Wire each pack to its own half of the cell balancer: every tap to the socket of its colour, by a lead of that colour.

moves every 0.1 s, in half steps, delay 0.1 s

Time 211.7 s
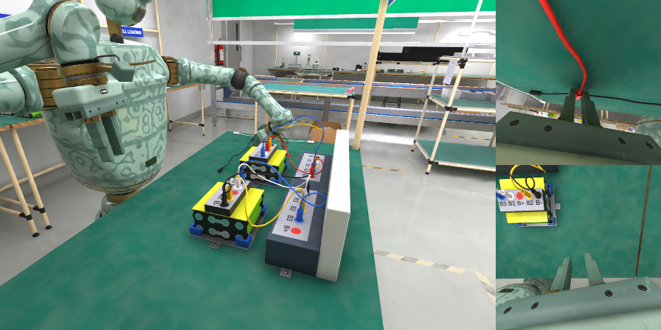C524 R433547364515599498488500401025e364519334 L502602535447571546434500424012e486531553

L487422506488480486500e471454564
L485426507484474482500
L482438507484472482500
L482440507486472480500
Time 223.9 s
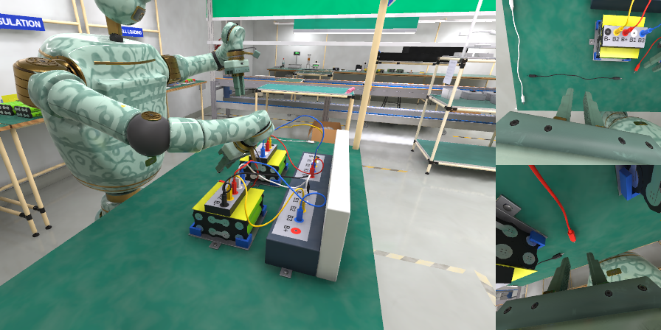C524 R474591449449577540437499422032e444543384 L488544522513599492449500414020e457515590

L501514517
R500500497
hold
hold
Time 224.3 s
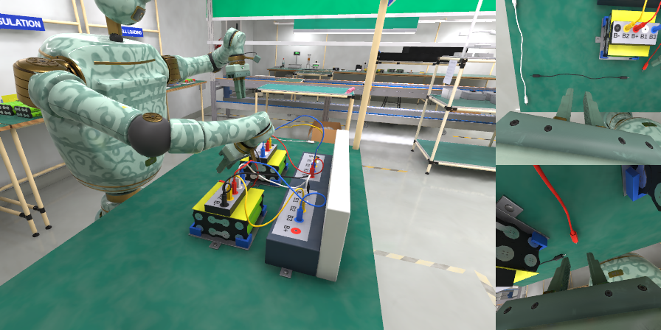C524 R475592449450577540437500422032e444543384 L489547527513599492449500414020e453516593

hold
R498516501500500500490
R497534503
R495544504
R495546504502500499500
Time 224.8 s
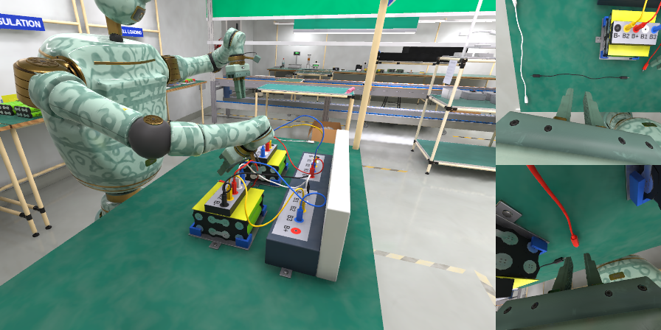C524 R475596449450577540437499422022e443545385 L489547527513599492449500414020e453516593

R496540501
R499530498
R500522500
R500514500
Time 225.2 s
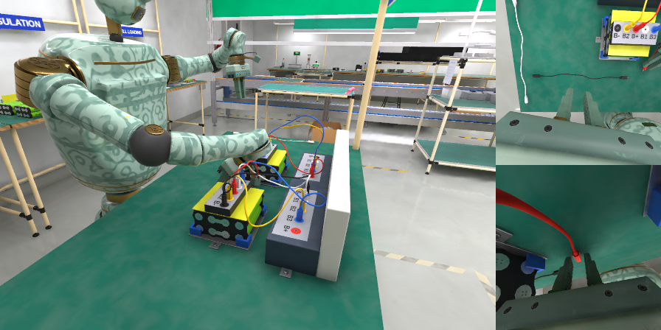C524 R474604450450576541437500422022e442550387 L489547527513599492449500414020e453516593

hold
R498508501500502500478
hold
R498508501
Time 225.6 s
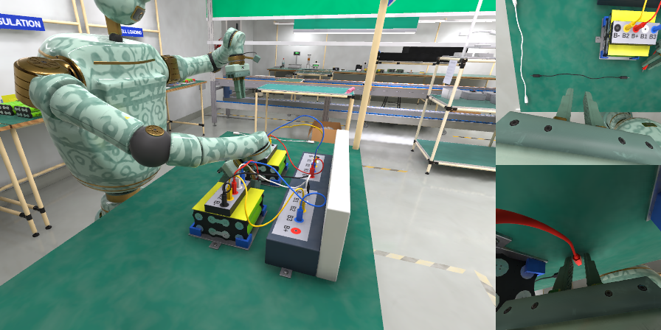C524 R474605450450576541436501423011e442551387 L489547527513599492449500414020e453516593

hold
hold
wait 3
R498482501
R499452498499498498500
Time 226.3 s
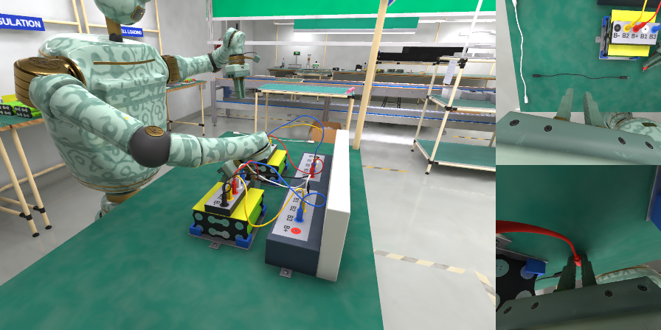C524 R474605450450576542436500423011e442551387 L489547527513599492449500414020e453516593

R504418489496494495500
R506402479494488492500
R507404468491482487500e512434480
R509412461487476482500e507438484
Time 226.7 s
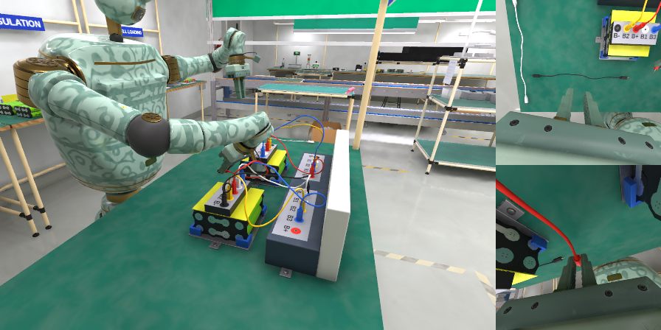C524 R475590447452579537440501420011e444541383 L489547527513599492449500414020e453516593

R510428457486474480500e504440486
R510442457487474479500
R512448456489472478500
R512452453489472475500
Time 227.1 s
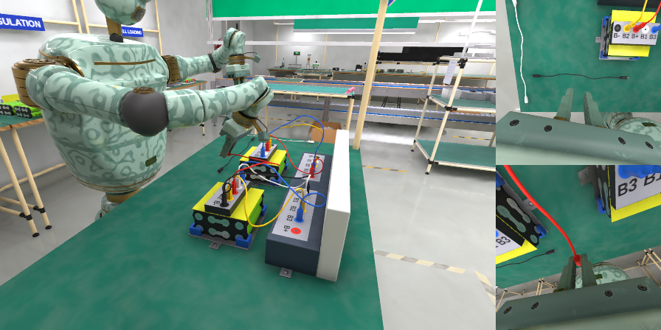C524 R477574438459589521456501410011e445528379 L489547527513599492449500414020e453516593

R511458451489474475500
R512460450492474475500
R513462447495472475500
R513464444495474475500
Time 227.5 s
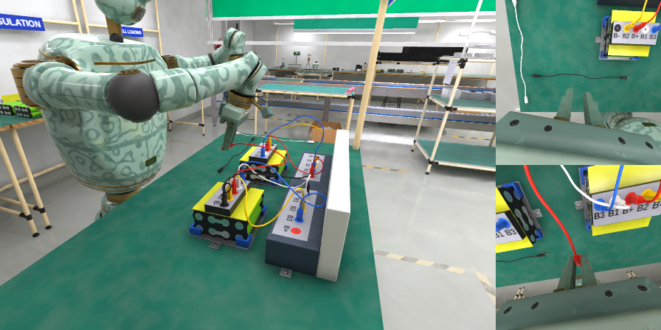C524 R480565427475596507476501403011e442520373 L489547527513599492449500414020e453516593

R513466444494474474500e477500464
R513466444496474474500
R514468443499474474500
R517470443499472474500
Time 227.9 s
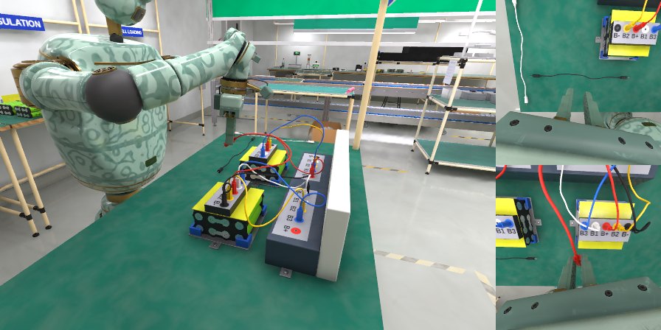C524 R483557415494600501496501400011e437520365 L489547527513599492449500414020e453517593

R517470443501472473500
R519472445502474475500
R522472442504474473500
R524474445506474474500e472550479
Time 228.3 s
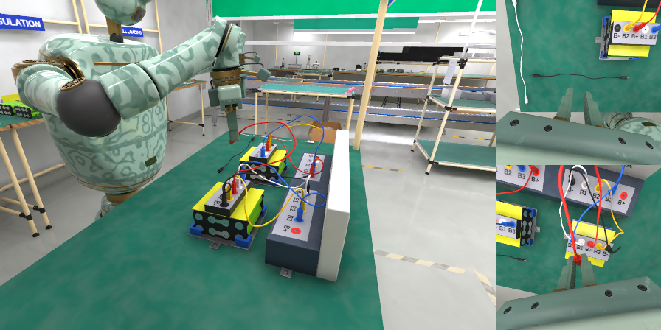C524 R487550403513599503517501401011e430524357 L489547527513599492449500414020e453517593

R525476447508474475500
R530478446506474476500
R534480447508474475500
R535482449510474475500
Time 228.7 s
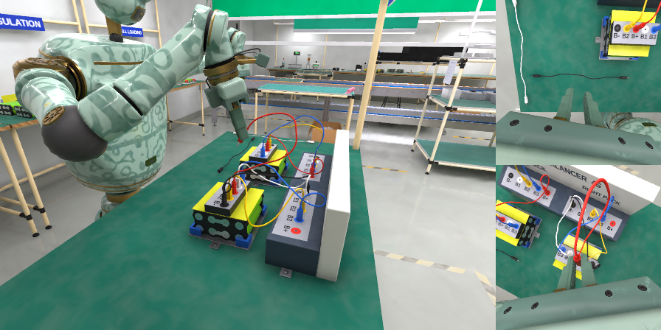C524 R494545391531594513537501407011e425534354 L489547527513599492449500414020e453516593

R539486453512474477500e504544517
R545490454512474477500
R550494457513472476500
R554498462515474477500
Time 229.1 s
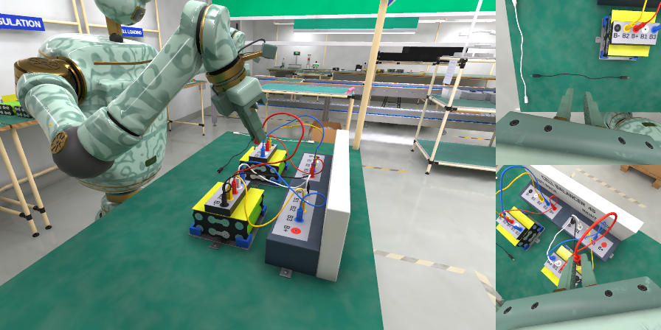C524 R503542380543586529555501416011e425542357 L489547527513599492449500414020e453517593

R558502461516474479500
R561510461516474479500
R559536465517478480500
R552564471515482484500
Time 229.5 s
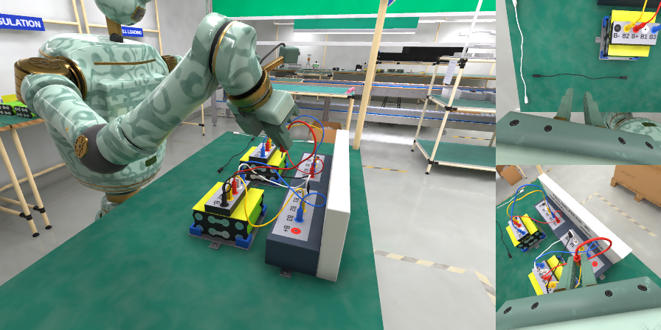C524 R515542370547573549571501430011e432542363 L489547527513599492449500414020e453517593

R530588485509488489500
R509598498505496493500
R498596501
R498584501
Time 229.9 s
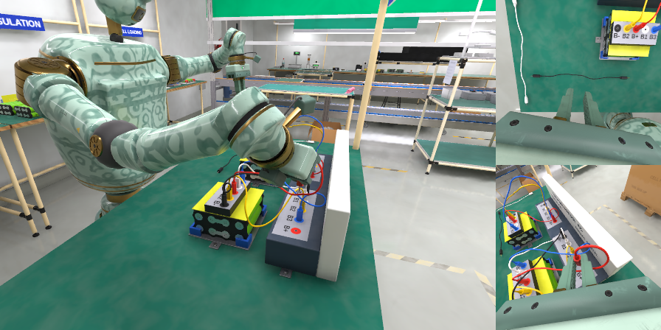C524 R522561366548564559577500437011e434544367 L489547527513599492449500414020e453517593

R500568500
R500552500
R498536501
R498524501
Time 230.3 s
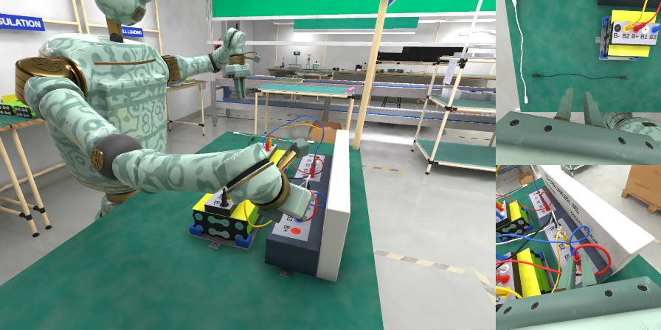C524 R522576366549564560577500437011e432549368 L489547527513599492449500414020e453517593

R500512500
R500504500
R498500501500498500500
hold
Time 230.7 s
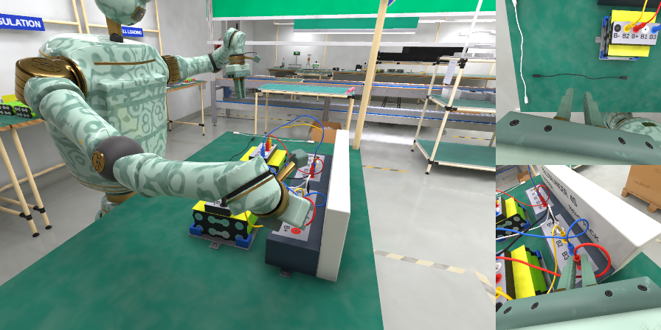C524 R522580366549564559577500436011e432550369 L489547527513599492449500414020e453517593

hold
R500502500
R501508502
R501518502
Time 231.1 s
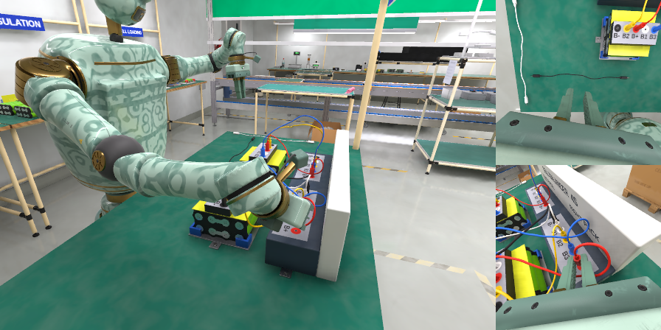C524 R522580366548564560578500437011e433550369 L489547527513599492449500414020e453517593

R500522500
R497516500
hold
hold
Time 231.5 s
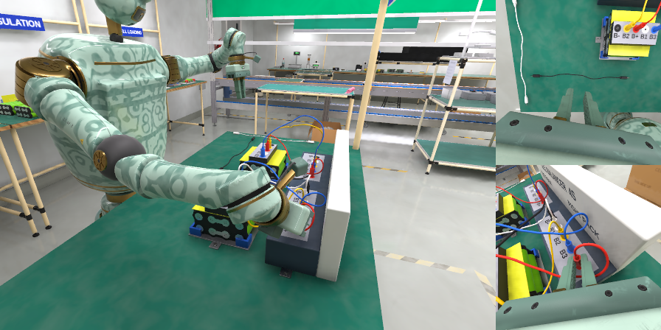C524 R523584366549563560578500437011e433550369 L489547527513599492449500414020e453516593

R498514501
R498522501
R497526500
R497532500
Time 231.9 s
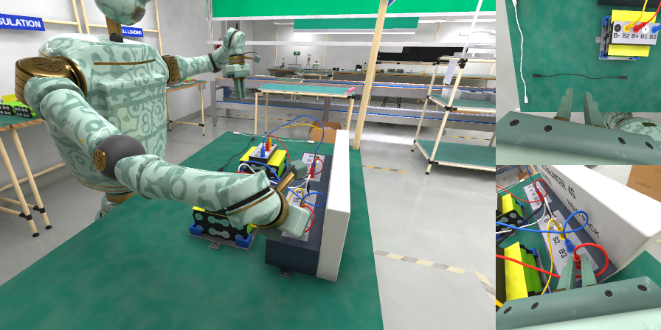C524 R523585366549563560578500437011e433550369 L489547527513599492449500414020e453516593

R497534500
hold
R497526500
R498524501497500505500
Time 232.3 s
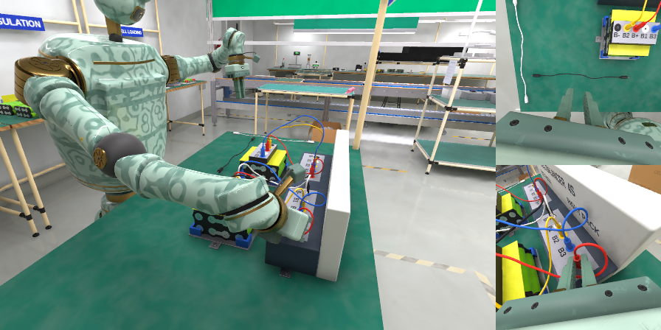C524 R523586366550562560578499437011e433549369 L488547527513599492449500414020e453516593

R498514501
R497504500
R497498500
R497494500
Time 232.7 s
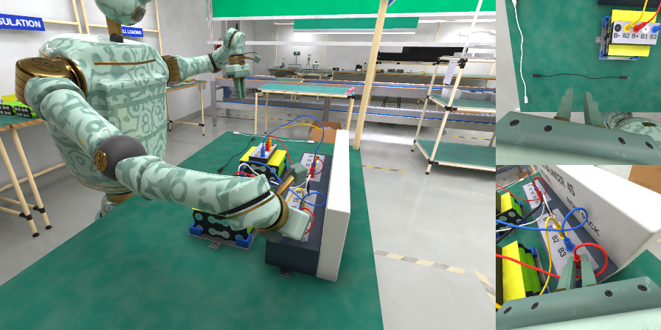C524 R523586367549563560578500437011e433550369 L489548527513599492449500414020e453517593

hold
hold
R497494500500500500510
R497494500500500500509
